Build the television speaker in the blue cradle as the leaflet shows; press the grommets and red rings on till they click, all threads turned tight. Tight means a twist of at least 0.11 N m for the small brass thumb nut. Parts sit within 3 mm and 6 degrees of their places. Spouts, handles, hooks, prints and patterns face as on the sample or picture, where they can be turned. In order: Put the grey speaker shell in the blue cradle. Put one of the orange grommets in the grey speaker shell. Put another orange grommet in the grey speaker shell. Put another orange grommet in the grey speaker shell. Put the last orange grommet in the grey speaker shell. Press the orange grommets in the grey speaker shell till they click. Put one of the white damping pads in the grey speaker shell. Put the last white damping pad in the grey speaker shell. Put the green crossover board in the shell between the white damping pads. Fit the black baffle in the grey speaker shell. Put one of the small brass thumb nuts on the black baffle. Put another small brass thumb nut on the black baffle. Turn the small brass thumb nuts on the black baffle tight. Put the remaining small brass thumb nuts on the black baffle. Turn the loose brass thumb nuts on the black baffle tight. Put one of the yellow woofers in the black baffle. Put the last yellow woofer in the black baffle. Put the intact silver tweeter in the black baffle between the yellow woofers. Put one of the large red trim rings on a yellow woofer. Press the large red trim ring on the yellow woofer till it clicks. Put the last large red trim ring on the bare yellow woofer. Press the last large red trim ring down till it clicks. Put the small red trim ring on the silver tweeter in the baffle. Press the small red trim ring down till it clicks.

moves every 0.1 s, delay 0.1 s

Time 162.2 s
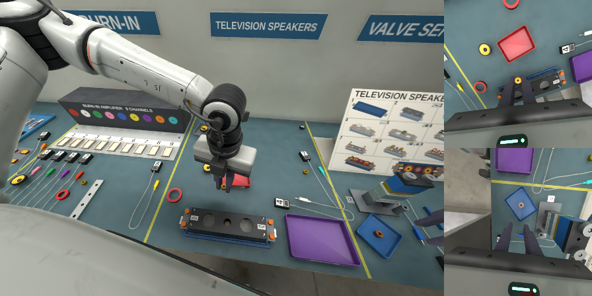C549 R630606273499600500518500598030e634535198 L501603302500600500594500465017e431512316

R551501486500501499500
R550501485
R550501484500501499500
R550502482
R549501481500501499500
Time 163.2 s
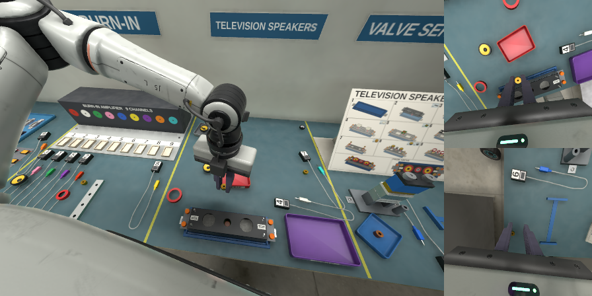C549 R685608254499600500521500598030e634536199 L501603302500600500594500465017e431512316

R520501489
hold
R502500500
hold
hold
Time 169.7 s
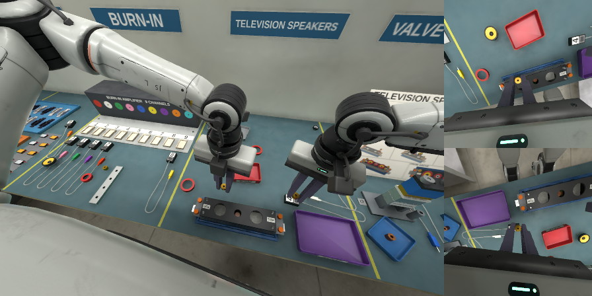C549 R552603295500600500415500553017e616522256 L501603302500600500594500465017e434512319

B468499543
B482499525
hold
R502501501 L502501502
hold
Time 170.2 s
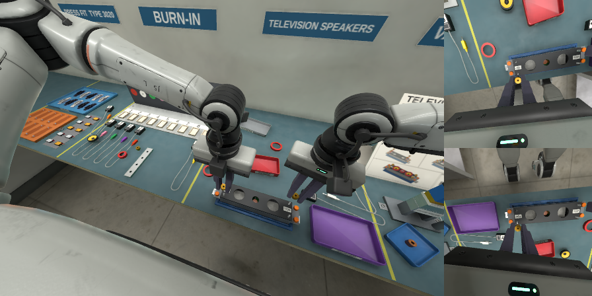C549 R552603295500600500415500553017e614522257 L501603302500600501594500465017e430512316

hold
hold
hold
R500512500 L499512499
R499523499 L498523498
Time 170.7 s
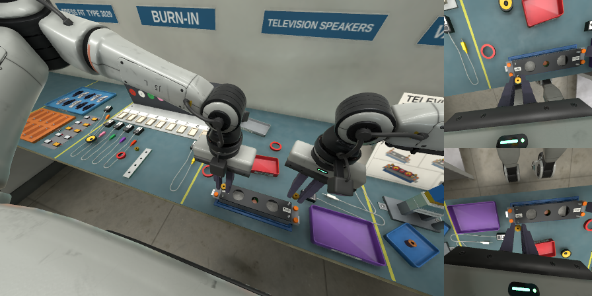C549 R552603295500600500415500553017e615522256 L501603302500600500594500465017e431512316

R499524499 L499524498
R499517500 L500517500
R500512500 L499512500
R500508500 L499508500500504500500
R500504500 L500504500500522500500
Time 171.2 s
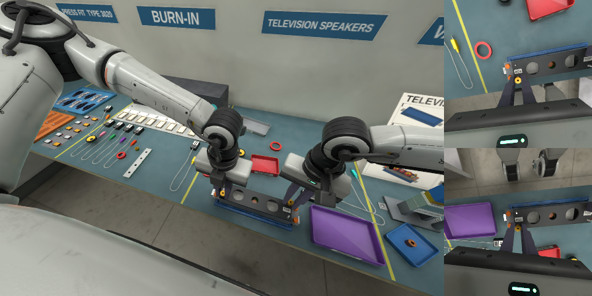C549 R551614295500600500415500553017e614527258 L501613302500600500593500464017e433517318

R500501500500504500500 L500501500500541500500
R500501500500522500500 L500501500500550500500e501501500
R500501500500541500500 L500501500500552500500
R500501500500550500500e498496501 L500501500500552500500
R500501500500552500500 L500501500500552500500
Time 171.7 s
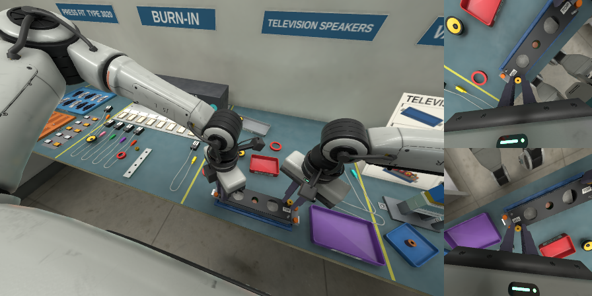C549 R551614295500600500444500583017e614528258 L501614302500600500538500408017e433519318

R500501500500552500500 L500501500500552500500
R500501500500552500500 L500501500500552500500e499503501
R500501500500552500500 L500501500500552500500
R500501500500552500500 L500501500500552500500
R500501500500552500500e500498500 L500501500500552500500e500501500
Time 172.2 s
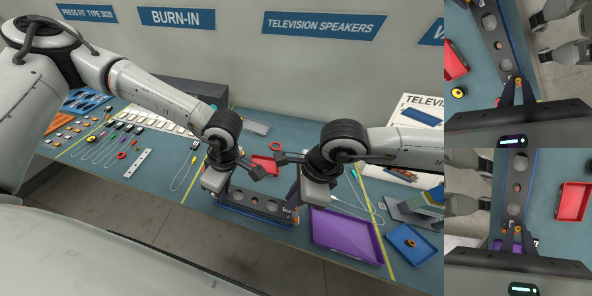C549 R551614295500600500539500592017e614527259 L501614302500600500444500417017e432521319

R500500500500552500500 L500501500500552500500
R500500499500552500500 L500501500500552500500
R500500500500552500500e500498500 L500501500500552500500
R500500500500552501500 L500501500500552500500
R500500500500552500500 L500501500500552500500e500500500
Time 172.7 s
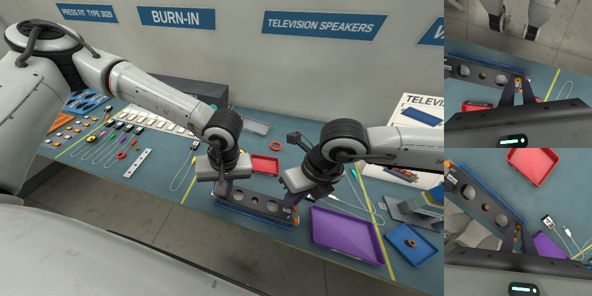C549 R551614295500600500598500519017e614526259 L501614301500600500400500501017e432523319

R500500500500552500500 L500501500500552500500
R500500500500552500500e499495500 L500500500500552500500
R500500500500552500500 L500500500500552500500
R500500500500552500500 L500500500500549500500
R500500500500552500500 L500500500500530500500
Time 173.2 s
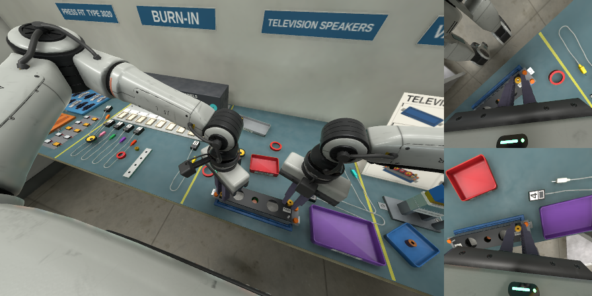C549 R551614295500600500570500428017e613525258 L501614301500600500445500584017e432523319

R500500500500548500500 L500500500500510500500
R500500500500530500500
hold
hold
R500500501500500500500
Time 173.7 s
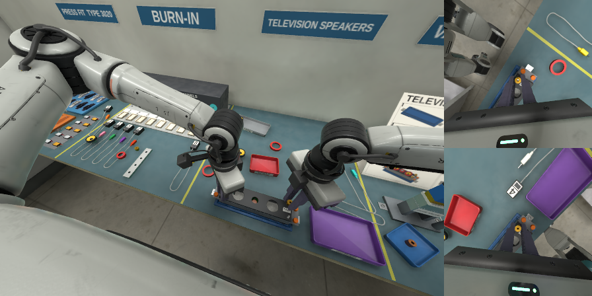C549 R551614295500600500521500402017e613525258 L501614301500600500461500592017e431524319

L500500500500500500510
R500500500 L500500500500500500506
hold
hold
hold
hold
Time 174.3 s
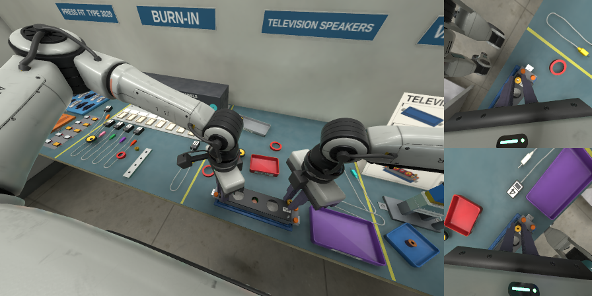C549 R551614295500600500521500402017e613525259 L501614301500600500461500592024e431524319

R500500500500500500510 L500501500500497500500
R500500500500500500506 L500501500500477500500e499496500
L500500500500456500500
L500499500500447500500
R500501500500496500500 L500500500500445500500e501496499
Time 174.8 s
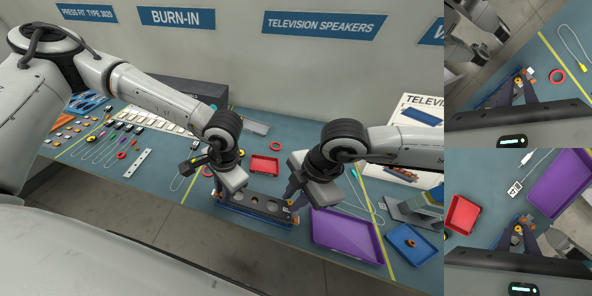C549 R551614295500600500521500402027e613525259 L501614301500600500432500573023e432523319

R500500500500477500500e498498501 L500500500500445500500
R500500500500456500500 L500500500500445500500
R499500500500447500500 L500500500500445500500
R500500500500445500500 L500500500500445500500
R500500500500445500500e500500500 L500500500500445500500
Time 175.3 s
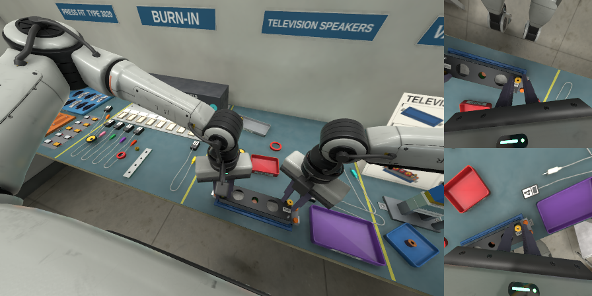C549 R551614295500600500569500427023e613525259 L501614302500600500402500478023e432522319

R500500500500445500500 L500500499500444500500
R500500500500445500500 L500500500500444500500e502495499
R501500500500445500500 L500500500500445500500
R500500500500445500500 L500500500500445500500
R500500500500445500500e500500500 L500500500500445500500
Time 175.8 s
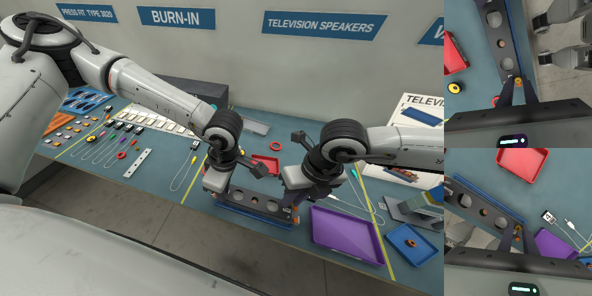C549 R551614295500600500597500523023e614526259 L501614301499600500470500404023e432520318

R500500500500445500500 L500500500501445500500
R500500500500444500500 L500500500501445500500
R500500500500444500500 L500500500500445500500e501495499
R499500500500445500500 L500500500500445500500
R500500500499445500500 L500500500500445500500
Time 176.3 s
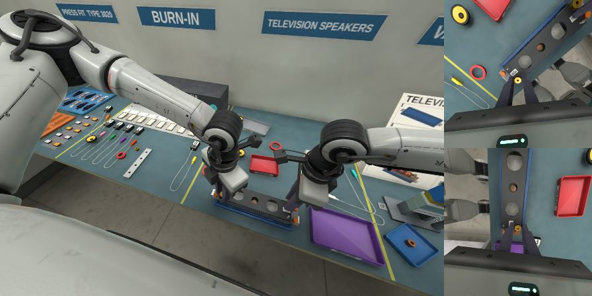C549 R551614295500600500528500596023e614527258 L500614301500600500568500426023e433519318

R500500500499445500500e500499500 L500500500500445500500
R500500500500445500500 L500500501500445500500e502494498
R500500500500445500500 L500500500500449500491
R500500500500445500500 L500500500500468500500
R500500500500445500500e500500500 L500500500500489500500
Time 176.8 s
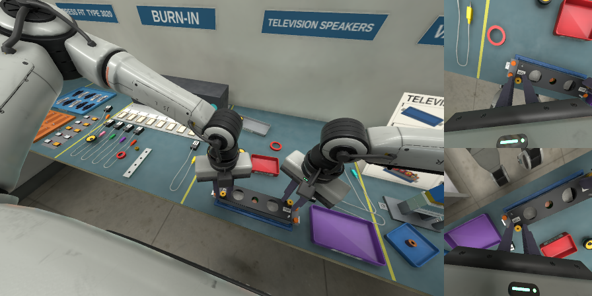C549 R551614295500600500431500572023e614528258 L501614302500600500598500519023e433517318

R500500500500445500500 L500500500
R500500500500449500500
R500500500500468500500 L500500500500500500500
L500500500500500500495
R500500500500498500500
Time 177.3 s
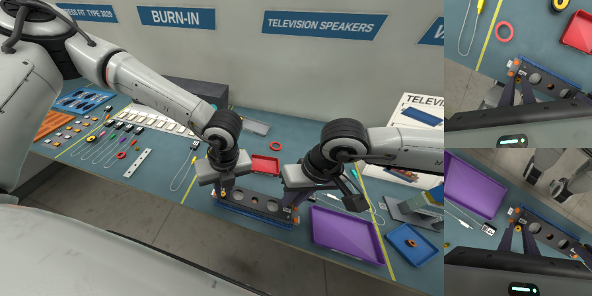C549 R551614295500600500400500491023e614528258 L500614302500600500596500529017e433517318

R500500500500500500491
hold
R500501500
hold
hold
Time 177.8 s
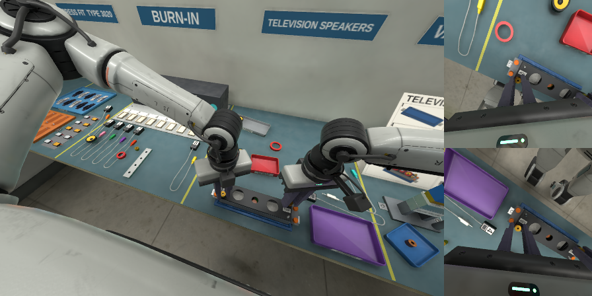C549 R551614295500600500401500490023e614529258 L501614302500600500596500529017e433517318

hold
L500500500500504500500
R500500500500500500496 L500500500500523500500
L500500500500544500500
L500500500500553500500
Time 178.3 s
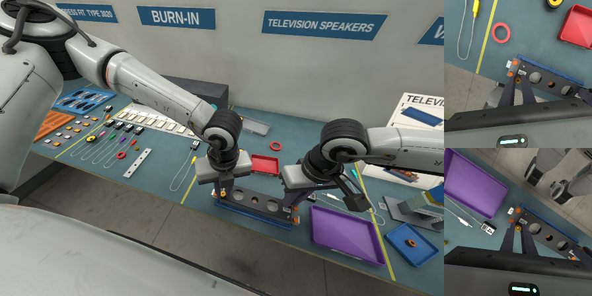C549 R551614295500600500401500490017e614529258 L501614302500600500599500514017e433517318

R500500500500504500500 L500500500500555500500e501501500
R500500500500523500500 L500500500500555500500
R500500500500544500500e500497500 L500500500500555500500
R500500500500553500500 L500500500500555500500
R500500500500555500500 L500500500500555500500
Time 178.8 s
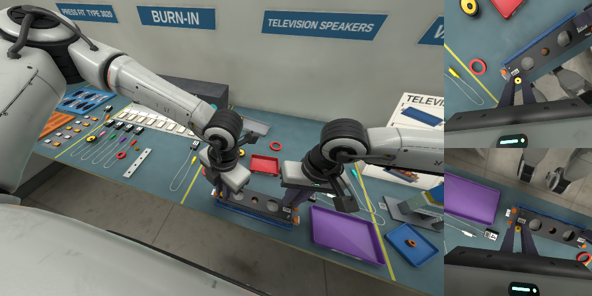C549 R551614295500600500403500524016e614528258 L501614301500600500563500423017e433519318

R500500500500555500500e498497501 L500500500500555500500
R500500500500555500500 L500500500500555500500
R500500500500555500500 L500500500500555500500e500501500
R500500500500555500500 L500500500500556500500
R500500500500555500500 L500500500500556500500
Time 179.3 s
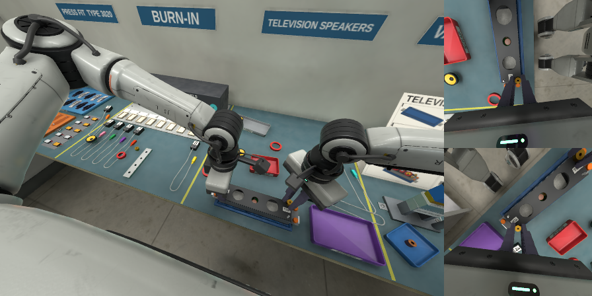C549 R551614295500600500472500596016e614527258 L501614302500600500465500406017e432521319

R500500500500555500500e499497500 L500500500500555500500e498501501
R500500500500555500500 L500500500500555500500
R500500500500556500500 L500500500500555500500
R500500500500556500500 L500500500500555500500e499501500
R500500500500555500500e498497501 L500500500500555500500
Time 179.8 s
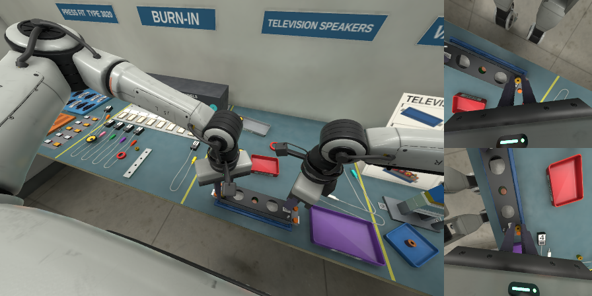C549 R551615295500600500569500572016e614527259 L501614302500600500401500484017e432523319

R500499500500555500500 L500500500500555500500
R500499500500555500500 L500500500500555500500
R500500500500555500500 L500500500500555500500
R500500500500555500500e499497500 L500500500500552500510e501500500
R500500500500555500500 L500500500500532500506
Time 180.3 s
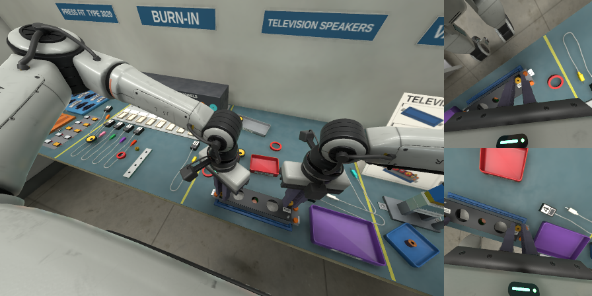C549 R551614295500600500597500476016e614526259 L501614302500600500436500577017e431524319

R500499500500555500500 L500500500500511500500
R500499500500556500500e498497501
R500500500500552500510 L500500500500496500500
R500500500500532500507 L500500500500477500500
R500500500500511500500 L500500500500456500500
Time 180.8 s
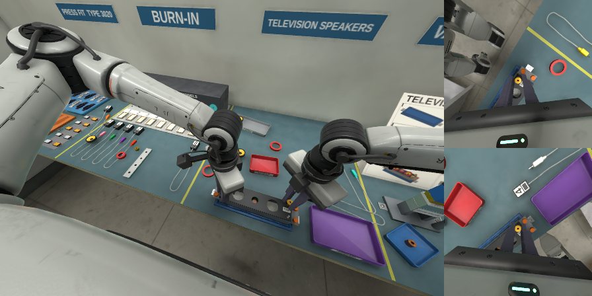C549 R551614295500600500530500405016e613525259 L501614302500600500459500591023e431523319

L500500500500446500500
R500500500500496500500 L500500499500445500500e502495499
R500500500500476500500 L500500500500445500500
R500499500500456500500 L500499500500445500500
R500500500500447500500e500499500 L500500500500445500500
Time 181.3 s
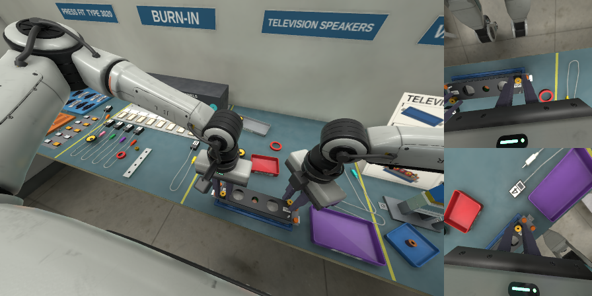C549 R551614295500600500535500406023e613525259 L501614302500600500402500520023e432522319

R500500500500445500500 L500500500500445500500
R500500500500445500500 L500500500500445500500e499497500
R500500500500445500500 L500500500500445500500
R501500500500445500500 L500500500500445500500
R501500500500445500500 L500500500500445500500e501495499
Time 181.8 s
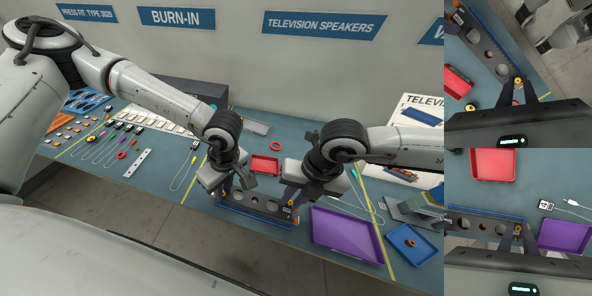C549 R551614295500600500598500482023e614526259 L501614302500600500434500425023e432522319

R500500500500444500500e500499500 L500500500500444499500
R499500500500444500500 L500500500500444500500
R499500500500445500500 L500500500500445500500
R500501500500445500500 L500500500500445500500
R500500500500445500500e501500499 L500500500500445500500e501496499
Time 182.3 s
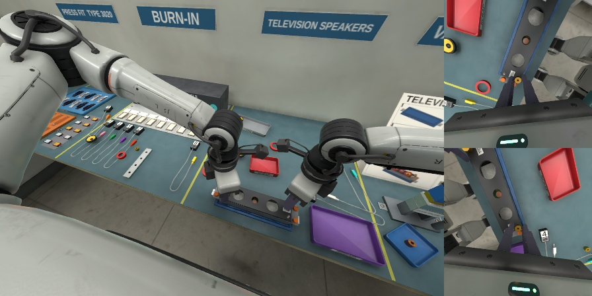C549 R551614295500600500565500576023e614527259 L501614302500600500532500405023e433520318

R500500500500445500500 L500500500500445500500
R500500500500445500500 L500500500500445500500
R500500500500445500500e500500500 L500500500500445500500
R500500500500445500500 L500500500500445500500
R500500499500445500500 L500500500500449500491e504494498
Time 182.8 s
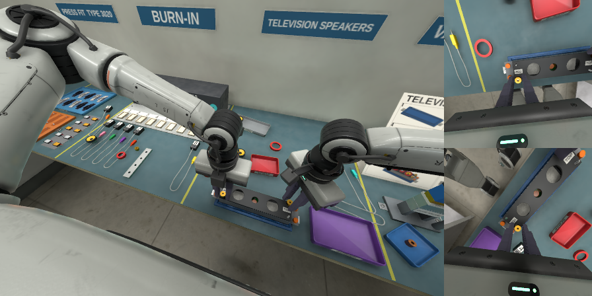C549 R551614295500600500467500594023e614528258 L500614302500600500598500480023e433518318

R500500499499445500500 L500500500500468500500
R500500500500448500500
R500500501500468500500e499499501 L500500500500498500500
R500500500500489500500
L500500500500500500495
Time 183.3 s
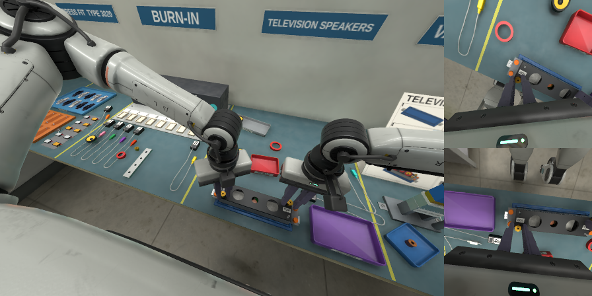C549 R551614295500600500405500532023e614528258 L501614302500600500596500530017e433517318

hold
hold
hold
R500500500500477500500
R500500500500457500490
R500500500500469500500
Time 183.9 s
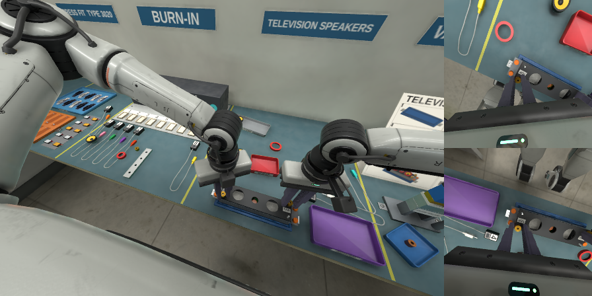C549 R551615295500600500400500508023e614528258 L501614302500600500595500530017e434517318

R500500500500489500500
hold
L500500500500504500500
L500500500500524500500
R500500500500500500496 L500500500500544500500
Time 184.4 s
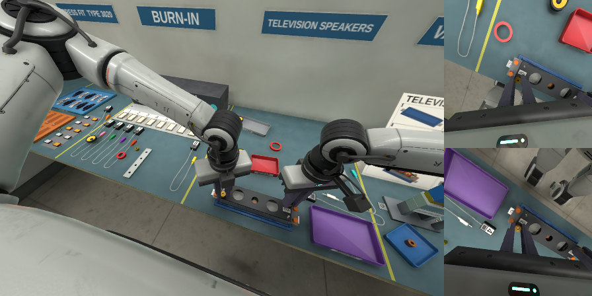C549 R551615295500600500401500489016e614529258 L501614302500600500597500523017e434517318

L500500500500553500500
R500500500500504500500 L500500500500555500500
R500500500500524500500e499497501 L500500500500555500500e500502500
R500500500500544500500 L500500500500555500500
R500500500500553500500 L500500500500555500500
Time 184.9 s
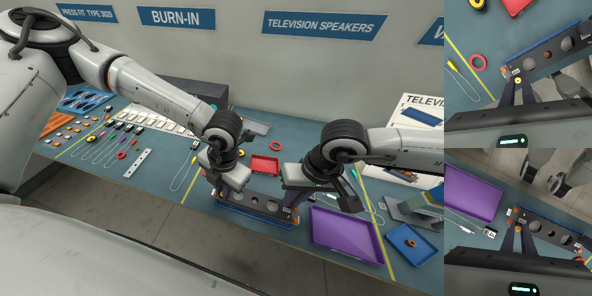C549 R551614295500600500401500514016e614528258 L500614302500600500571500430016e433519318

R500500500500555500500 L501500500500555500500e498502501
R500500500500555500500e498496501 L501500500500556500500
R500500500500555500500 L501500500500556500500
R500500500500555500500 L500500500500555500500
R500500500500555500500 L500500500500555499500e497502500
